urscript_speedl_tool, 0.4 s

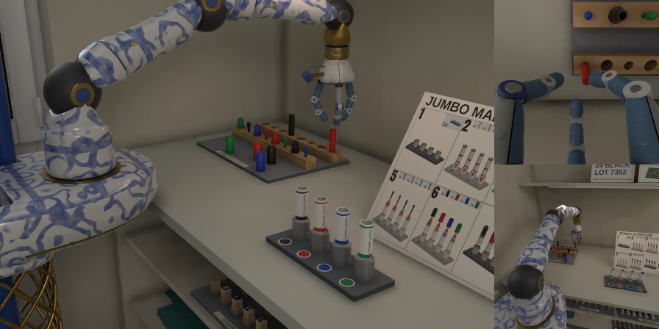R 217 390 1424, 1 100 1, -4 -1 100, 35, tips 0 -26 146, 22 13 147, -22 13 146. Base. Camera 522, 0 34 94, 100 1 0

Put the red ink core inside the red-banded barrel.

speedl(in_tool([-0.004, 0.036, 0.039, 0.00, 0.00, 0.00]), a=5)
rq_move(192)
set_thumb([0.000, 0.000, 0.000])
set_index([0.000, 0.000, 0.000])
set_middle([0.000, 0.000, 0.000])
set_base([0.000, 0.000, 0.000])
